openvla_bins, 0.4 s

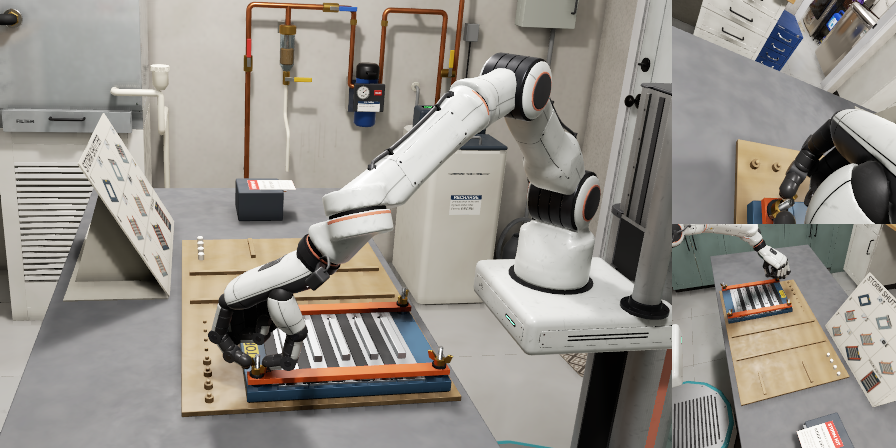R -118 214 1140, -5 94 33, -95 -15 28, 4, tips 20 47 155, 26 83 157, 9 62 95, -14 58 85, -30 58 77. Base. Camera 645, 5 -94 -34

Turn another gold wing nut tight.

128 128 126 124 192 152 0 127 126 129 128 130 129 128 129 128 127 129 128 128 128 128 128 128 128
